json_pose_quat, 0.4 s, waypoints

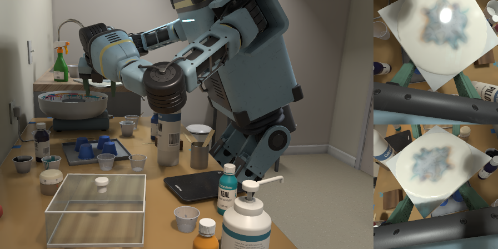R 450 -73 924, -9 70 -71, 99 14 1, 84. L 454 49 915, -6 -54 -84, -99 13 0, 70. Base. Camera 455 1231 1117, -23 -94 -25, -97 23 5
{"right": {"position": [0.450, -0.073, 0.924], "rotation": [0.287, -0.606, -0.697, -0.253], "gripper": 0.084}, "left": {"position": [0.454, 0.049, 0.915], "rotation": [0.210, 0.634, -0.720, 0.187], "gripper": 0.070}, "base": [0.000, 0.000, 0.000]}

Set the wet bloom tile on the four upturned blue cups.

{"right": {"position": [0.442, -0.067, 0.845], "rotation": [0.254, -0.686, -0.620, -0.285]}, "left": {"position": [0.479, 0.043, 0.837], "rotation": [0.233, 0.540, -0.792, 0.163]}}
